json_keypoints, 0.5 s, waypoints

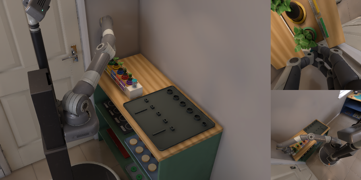R 425 656 113, 0 1 -100, -95 32 0, 0, tips 0 -5 173, 30 -9 171, 0 11 176, -30 -5 172. Base. Camera -47 -1231 1309, 27 73 -62, 94 -35 0
{"arm": {"points": [425.0, 654.5, 233.3, 434.5, 652.7, 113.3, 415.5, 659.0, 113.4], "thumb": [0.0, -4.9, 172.9], "index": [30.3, -8.5, 171.2], "middle": [0.0, 11.1, 176.4], "ring": [-30.3, -5.1, 171.6]}, "base": [0.0, 0.0, 0.000]}

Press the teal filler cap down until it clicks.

{"arm": {"points": [418.4, 651.4, 308.1, 451.5, 640.7, 188.0, 384.5, 663.0, 188.3], "thumb": [0.0, -38.2, 175.6], "index": [30.3, 35.8, 178.7], "middle": [0.0, 35.8, 178.0], "ring": [-30.3, 35.5, 177.7]}, "base": [0.0, 0.0, 0.001]}
